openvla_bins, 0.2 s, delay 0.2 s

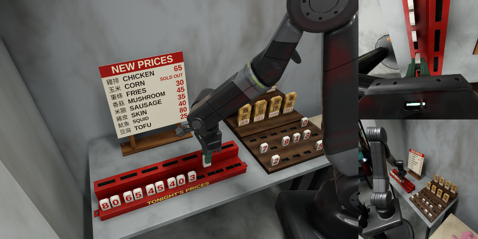R 95 133 809, 6 79 61, -33 -56 76, 11. Base. Camera 685, -5 -79 -61

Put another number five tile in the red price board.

125 136 131 128 128 128 0 128 128 128
